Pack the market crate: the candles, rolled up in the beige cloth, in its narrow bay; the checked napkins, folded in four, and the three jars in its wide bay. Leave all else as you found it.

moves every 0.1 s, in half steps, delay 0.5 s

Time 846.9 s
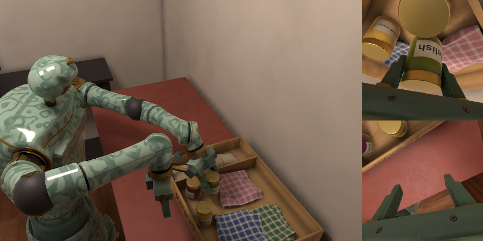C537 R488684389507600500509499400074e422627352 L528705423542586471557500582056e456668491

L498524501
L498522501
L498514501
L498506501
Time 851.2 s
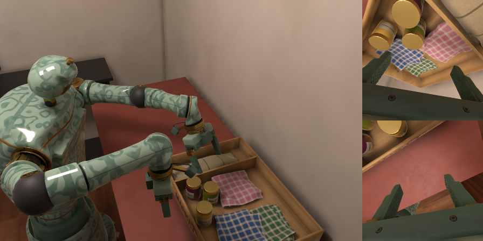C537 R488684389507600500509499400074e422627352 L524685438534590472564499577106e460660504

L477458580512510512500
L477458580512510512500
L477460580513510511500
L477458580513510511500
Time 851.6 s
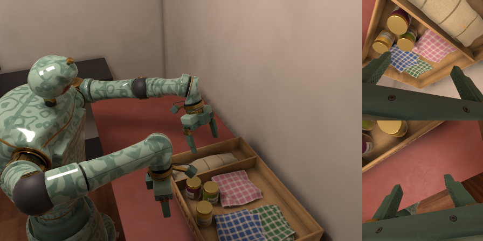C537 R488684389507600500509499400074e422627352 L520674451526593475571499571106e461654512

L476458579513510511500
L476460581513508511500
L476460581513508511500
Re500500500 L477462576512508512500e478448529
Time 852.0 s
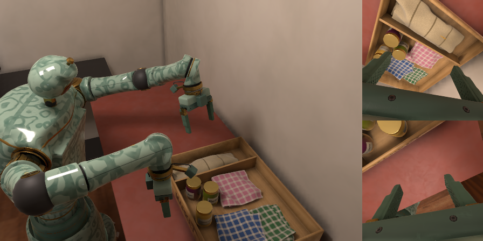C537 R488684389507600500509499400074e422627352 L516666467518596481576499566106e460648520

L486474548508506509500
L493488520
hold
hold
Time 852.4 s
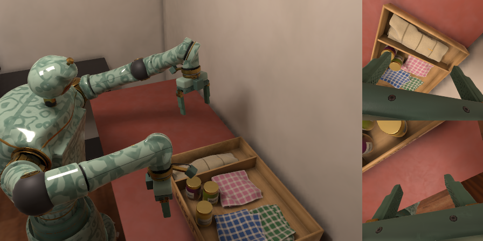C537 R488684389507600500509499400074e422627352 L512658483510599488580499560106e458641528

hold
hold
hold
hold
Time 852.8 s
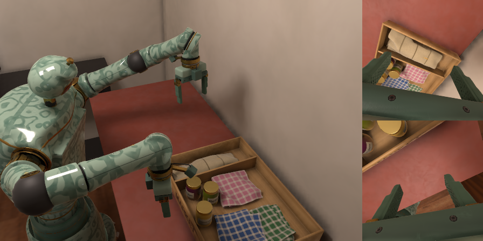C537 R488684389507600500509499400074e422627352 L510655490506599491581500558106e456636530

hold
hold
hold
hold
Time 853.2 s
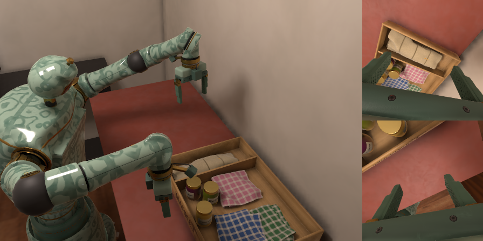C537 R488684389507600500509499400074e422627352 L510655490506599491581500558106e456636530

hold
hold
hold
